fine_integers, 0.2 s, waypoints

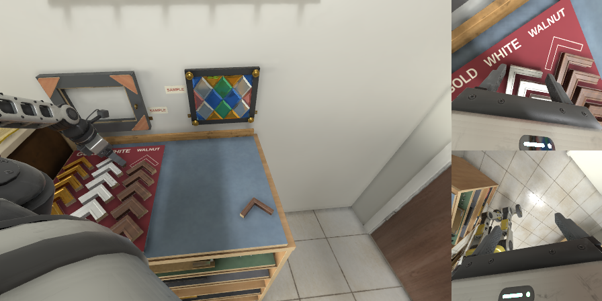R 272 -375 360, 0 0 -100, 0 -100 0, 110. L 282 652 62, 33 -3 -94, -8 -100 1, 82. Base. Head 35 43. Camera 108 47 545, 60 42 -68, 57 -82 0
27247,-37463,35995,-31406,-5,-3,11000,28233,65151,6185,30772,-1142,5204,8190,0,0,0,6115,7490

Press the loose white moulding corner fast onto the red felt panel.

27216,-37459,36011,-31407,-5,0,11000,28247,65166,6358,30831,-1208,5144,8189,-1,-5,-2,6041,7499
